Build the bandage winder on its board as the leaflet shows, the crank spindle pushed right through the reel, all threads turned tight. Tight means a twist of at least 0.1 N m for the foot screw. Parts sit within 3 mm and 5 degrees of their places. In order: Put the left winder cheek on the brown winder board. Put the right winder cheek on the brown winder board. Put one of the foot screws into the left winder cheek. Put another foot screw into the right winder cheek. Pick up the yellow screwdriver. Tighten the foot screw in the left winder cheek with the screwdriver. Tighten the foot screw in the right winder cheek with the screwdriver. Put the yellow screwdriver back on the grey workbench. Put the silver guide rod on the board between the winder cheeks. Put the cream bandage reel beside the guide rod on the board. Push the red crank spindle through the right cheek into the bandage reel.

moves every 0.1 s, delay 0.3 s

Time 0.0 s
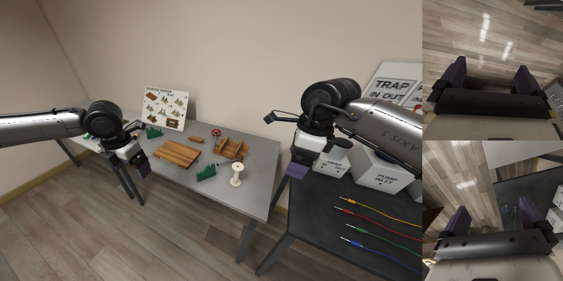C537 R559571319500600501550499587094e588540243 L438586325503600501593497462094e367536282 E529537

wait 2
L499500503501499499500
L498500507504498498500
L497500512506496496500e495504496
L496500517508495495500e494504495
L494499522510494493500e492507494
L493499526513493492500e489511493
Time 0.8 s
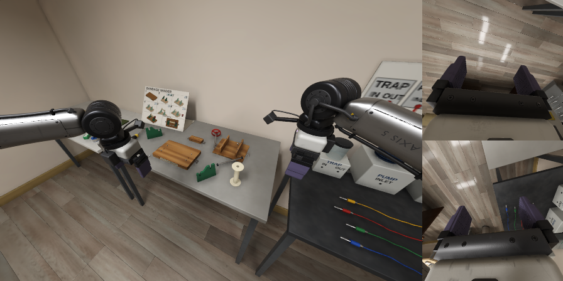C537 R559571319500600501550499587094e588540243 L438586327505600505593497464094e366537281 E529537

L492498529515491491500e488514493
L491497533516491489500e488516493
L490495536518491488500e487519493
L489493538520492487500e487521493
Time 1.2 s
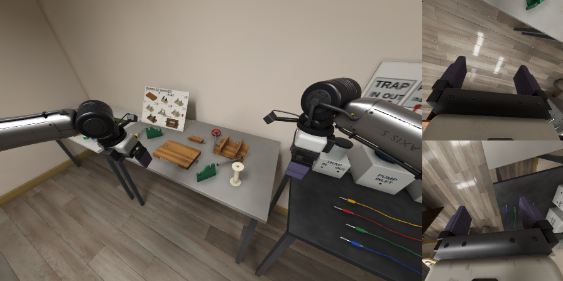C537 R559571319500600501550499587094e588540243 L435586337514597522596492472094e363540279 E529537

L490492538521493486500e488523494
L491491538521493485500e490524496
L493489537521494485500e491527498
L495487535522496485500e492529499
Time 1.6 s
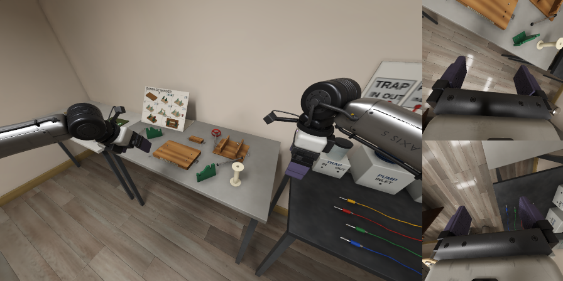C537 R559571319500600501550499587094e588540243 L430583354528581551596479481094e357550275 E529537

L499486533523499485500e495529502
L505485529523502485500e498529505
L510484525523504485500e501527508
L517483520523507486500e503526510
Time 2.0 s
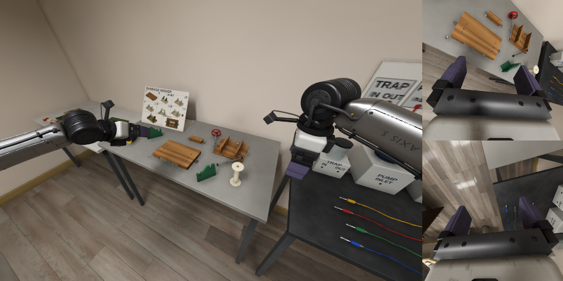C537 R559571319500600501550499587094e588540243 L428579367538558572592466479094e354559275 E529537

L523483514522510488500
L528484508520512489500
Re500499500 L529488505517512490500e510518515
L527493503512512490500e509513514
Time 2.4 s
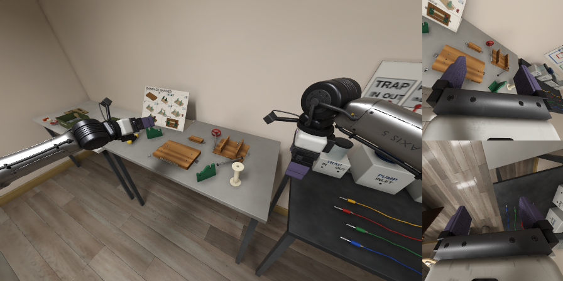C537 R559571319500600501550499587094e588539243 L433572377553522582581458459094e354570278 E529537

L528494501510514491500e511509516
L528499499507514493500
L526499497506514494500
L527500494505514496500e512502514
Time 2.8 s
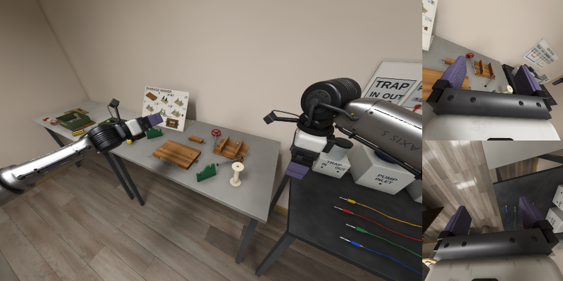C537 R558571319500600501550499587094e588539243 L445568378568497573566458437094e358578284 E529537

L527500492505515498500
L527503491504515499500
L524501490503514500500
L522502489502513502500
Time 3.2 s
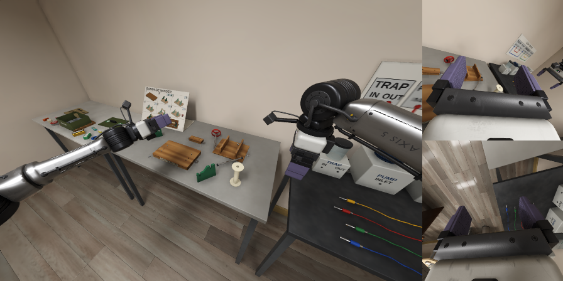C537 R559572319500600501550499587094e588540243 L456567377581486557548460422094e363580290 E529537

L519502490503512502500e508492510
L517503490502511503500
L514503491502510503500
L512504492501509503500
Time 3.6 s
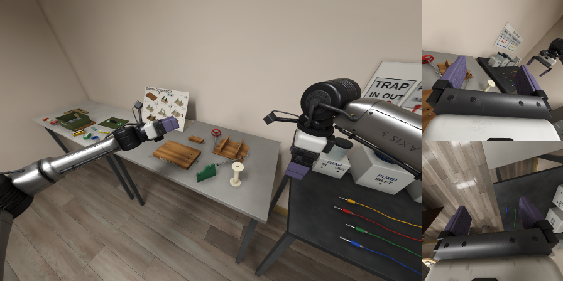C537 R559571319500600501550499587094e588540243 L466568372591484539532464412094e367580295 E529537

L510503493501507503500
Re500500500 L508502495501506503500e504494504
L505502496501504502500e503495503
L503501498500503501500e502497502
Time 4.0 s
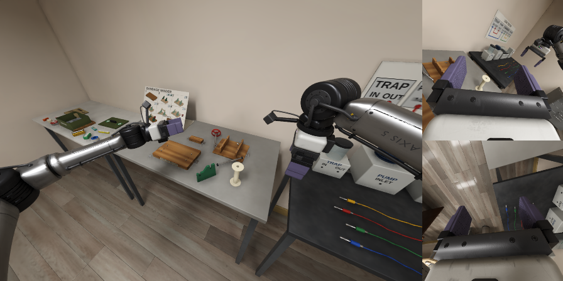C537 R559571319500600501550499587094e588540243 L472569369596487526520467408094e370577298 E529537

Le501499501
hold
hold
L502506500500499504460
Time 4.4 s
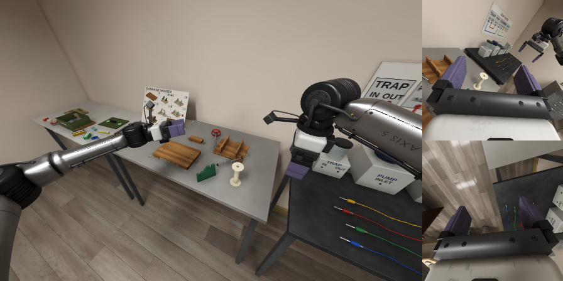C537 R559571318500600501550499587094e588539243 L474570367597490520516469406094e372576300 E529537

L506512500500499508460
L510520500499499513460
L514526501498498517500
L517534502498498522460
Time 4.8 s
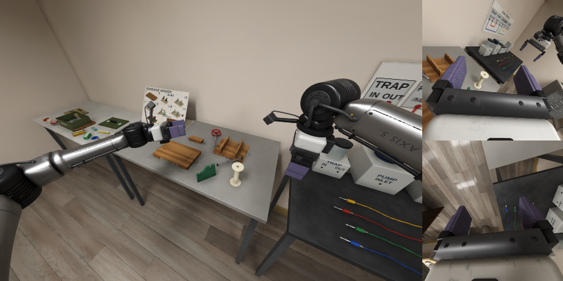C537 R559572319500600501550499587094e588540243 L475573367598495521518469407094e372575300 E529537

L519540502498498526467e519470512
L521546502497498530500e529457515
L521548502497498533500e538454517
L521550503497498534500e548458519
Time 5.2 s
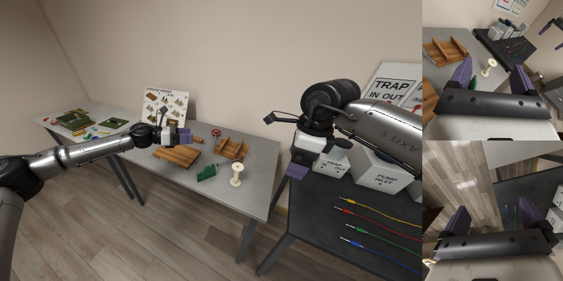C537 R559572319500600501550499587094e588540243 L481584368595520523527473408069e375571302 E529537

L520550502497498534500e555465519
L518546502497498531500e556474517
L515540501496499528500e553485515
L512533501497499523500e546495513
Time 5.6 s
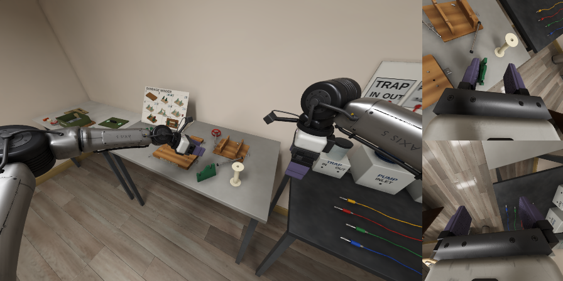C537 R559571319500600501550499587094e588539243 L490604369576561523539485409049e390554309 E529537

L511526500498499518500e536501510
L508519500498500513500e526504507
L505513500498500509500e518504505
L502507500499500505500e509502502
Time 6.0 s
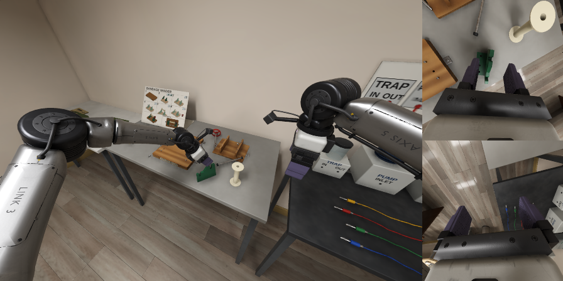C537 R559571319500600501550499587094e588539243 L497621369545587521544498410049e415547316 E529537

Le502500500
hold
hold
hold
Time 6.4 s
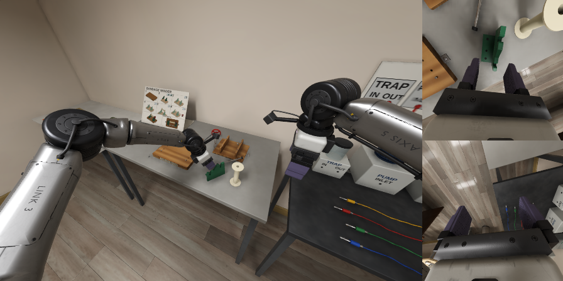C537 R559571319500600501550499587094e588540243 L498624369538591519544500410049e420548318 E529537

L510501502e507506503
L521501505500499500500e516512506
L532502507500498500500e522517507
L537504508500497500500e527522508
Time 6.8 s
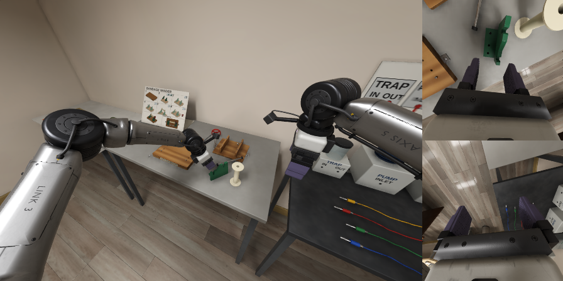C537 R558571319500600501550499587094e588539243 L499624370538591519544500410049e421549318 E529537

L530514507e524525507
L519524505
L507527502500499500500
L502523500
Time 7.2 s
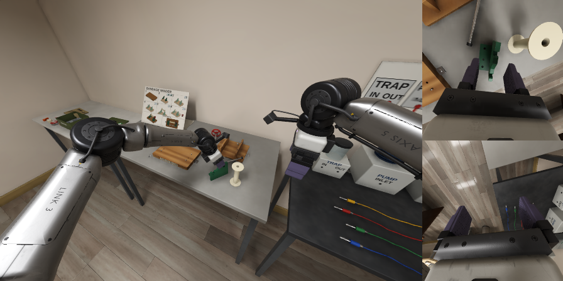C537 R559571319500600501550499587094e588539243 L513627373537591520547500412049e431558321 E529537

L500520500
L500517500501500500460
L500510500501500500460
L500504500500500500460
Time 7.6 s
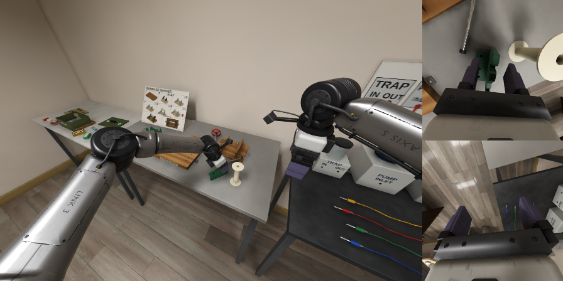C537 R559571319500600501550499587094e588539243 L515636373537591520548500412049e434562322 E529537

L499501500500500500460
L499500500500500500462
hold
hold
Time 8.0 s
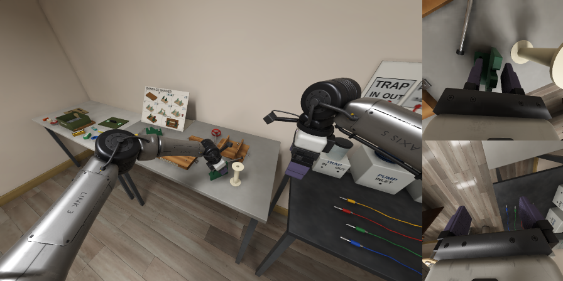C537 R559571319500600501550499587094e588539243 L515640373537591521548501412033e435565323 E529537

hold
hold
hold
L500491500
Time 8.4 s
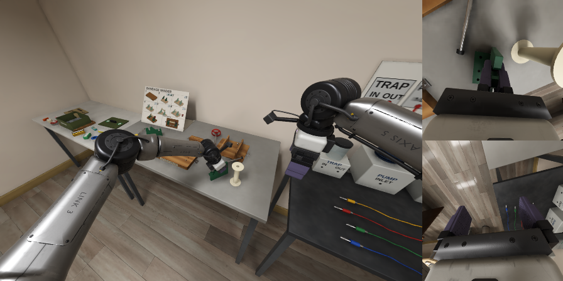C537 R559571319500600501550499587094e588539243 L514640373537591521548501412010e435565323 E529537

L500480500
L501468501
L500461501
L501459500
L500461500
L500470501
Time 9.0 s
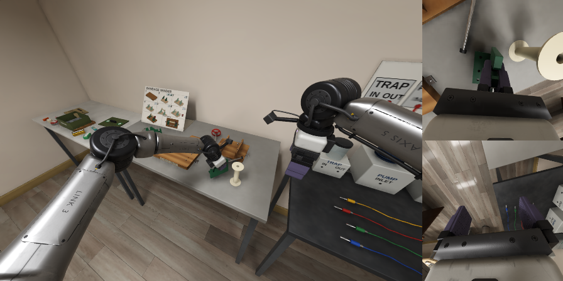C537 R559571319500600501550499587094e588539243 L514633373537591521548501412010e433561322 E529537

L500478501
L500489500
L500496500
hold
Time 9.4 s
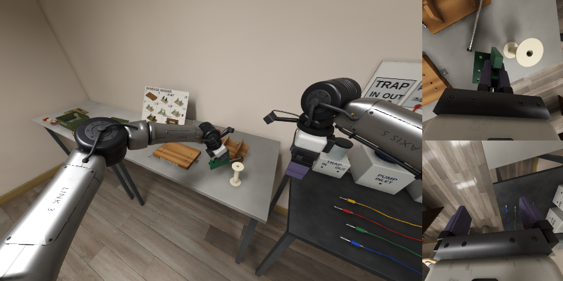C537 R559571319500600501550499587094e588539243 L514617373537591521548501412010e431554320 E529537

hold
B502500503
B510500513
B521501527
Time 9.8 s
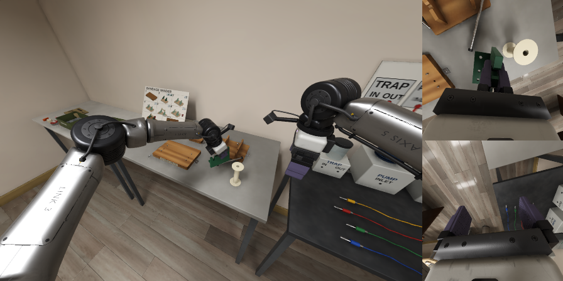C537 R559571319500600501550499587094e588539243 L515615373537591520548500412010e431553320 E529537

B533501541
B543500553
B551498563
B556496570
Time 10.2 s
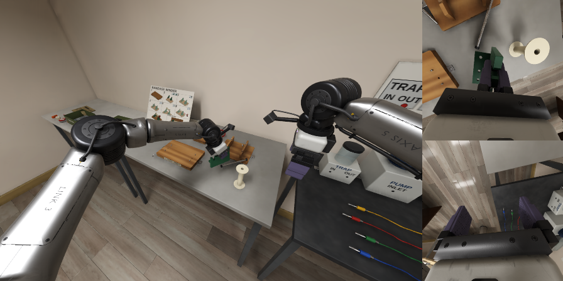C537 R556573321500600501549499587094e587541244 L512617375537591521549500413010e430554322 E529537

B560493575
B561489577
B560485576
B556483572
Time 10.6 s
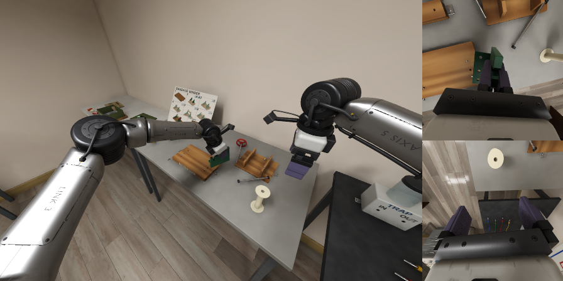C537 R558573328500600501546499589094e591542254 L511617380536591523552501415010e431555323 E529537

B549483565
B540484556
B531485545
B521488532
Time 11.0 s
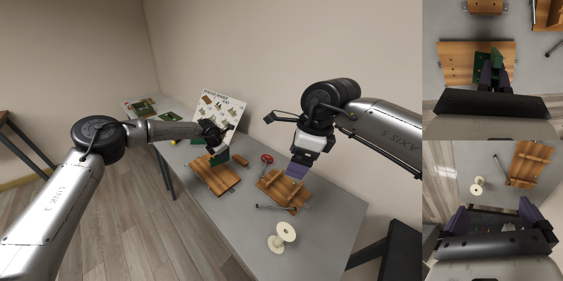C537 R555570324500600501547499588094e585538245 L509613378536591522550500414010e428552322 E529537

B511494517
hold
hold
hold
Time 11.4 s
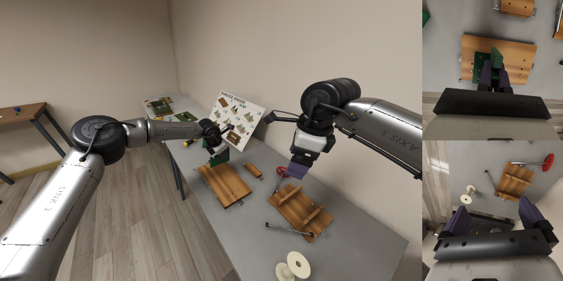C537 R559575321500600501549499587094e588543245 L515618375537591521548500412010e431557322 E529537

hold
hold
hold
hold
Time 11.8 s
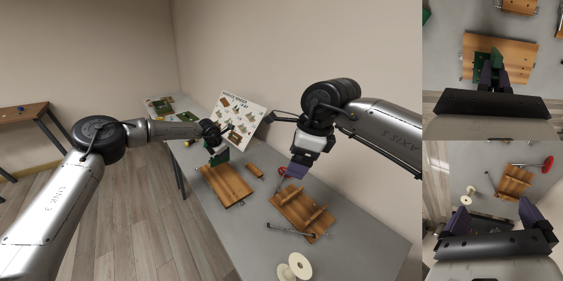C537 R559575319500600501550499586094e588543244 L515619374537591520547500412010e431557322 E529537

hold
hold
hold
L496507506500499500500
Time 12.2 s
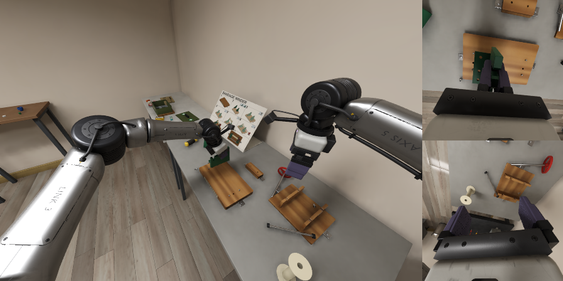C537 R559575319500600501550499586094e588543244 L515618374537591520547501412010e431557322 E529537

L492515512
L489522515500498500500
L490524514500498500500
L494524509
L499519503
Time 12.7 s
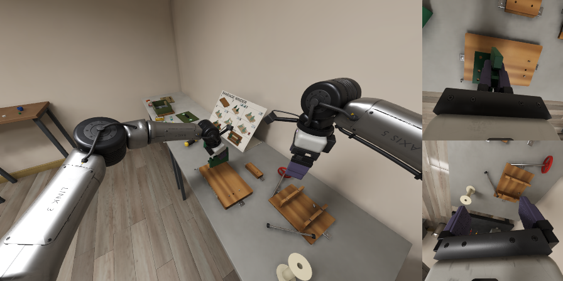C537 R559575319500600501550499586094e588543244 L513623377537591521548500412010e431561323 E529537

L501511500
hold
hold
hold
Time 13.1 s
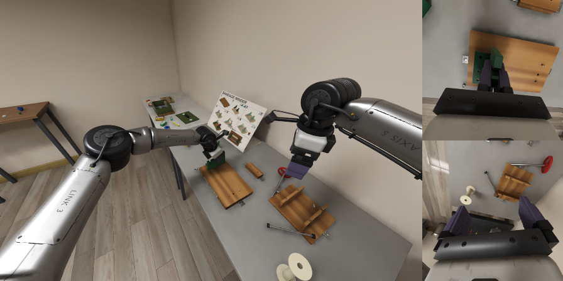C537 R559575319500600501550499586094e588543244 L511631380536591521550500413010e432565323 E529537

hold
hold
L500500501499499500500
L500503501
L500507501
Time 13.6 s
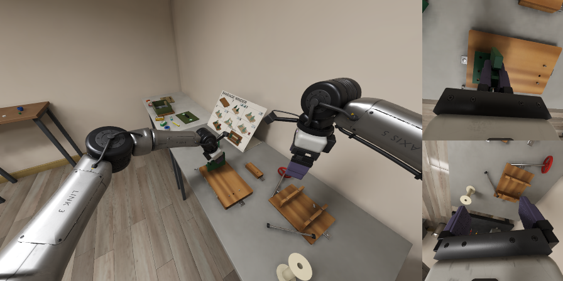C537 R559575319500600501550499586094e588543244 L511632380536591521550500413010e432566323 E529537

L500508500
L500508500
L500507500
L500507500
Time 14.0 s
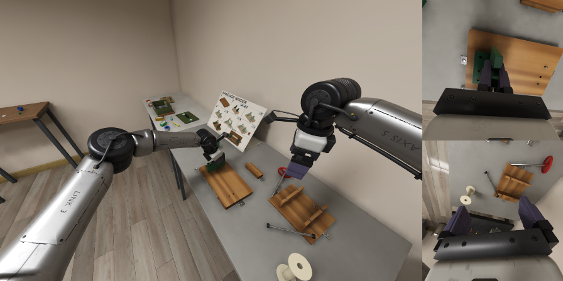C537 R559575319500600501550499586094e588543244 L511635381536591521550500414010e433567324 E529537

hold
L500501500
hold
hold
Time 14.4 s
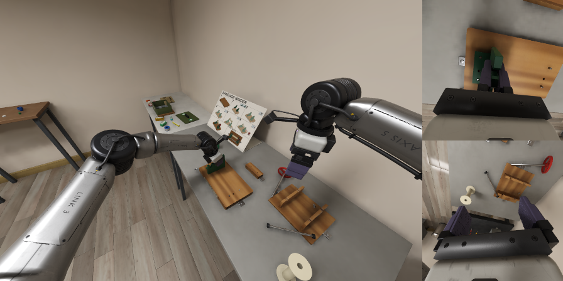C537 R559575319500600501550499586094e588543244 L511638380536591521550500414010e433569324 E529537

L500500500500500500526
hold
hold
hold
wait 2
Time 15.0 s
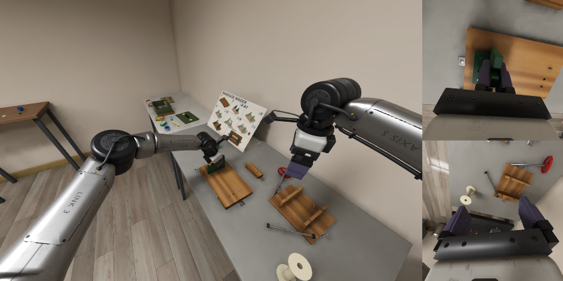C537 R559575319500600501550499586094e588543244 L511638380536591521550500414024e433569324 E529537

L499495500
L498484499
L497472498
L496465498
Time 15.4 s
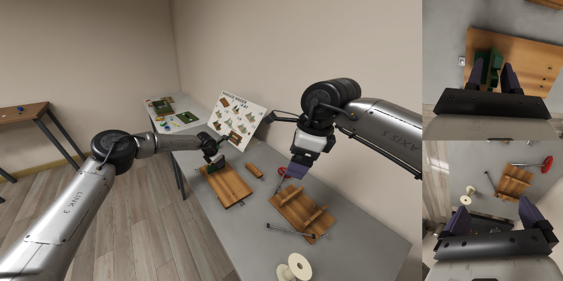C537 R559575319500600501550499586094e588543244 L511637380536591521550500414036e433569324 E529537

L496460498e492476495
L497458498
L498462499
L499471500
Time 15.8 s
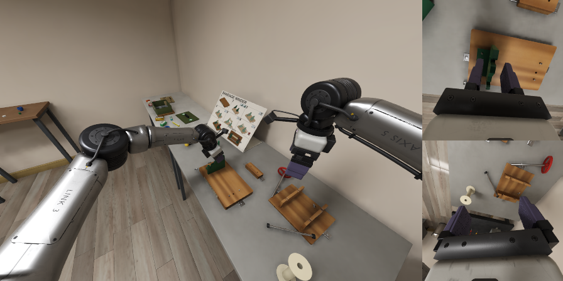C537 R559575319500600501550499586094e588543244 L510624380536591521551500414036e429561322 E529537

L500482500
L501492500
hold
hold
